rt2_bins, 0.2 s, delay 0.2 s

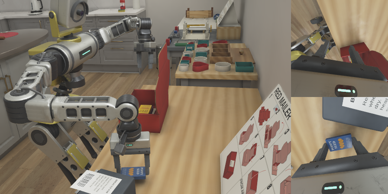R 444 -443 39, 0 0 -100, -97 -24 0, 74. L 311 229 151, 1 -21 -98, 89 -44 10, 64. Base. Camera 677 -1076 570, -25 88 -40, 97 25 -5

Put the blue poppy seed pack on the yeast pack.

0 128 128 147 128 128 128 93 128 128 128 128 128 128 106 128 128 128
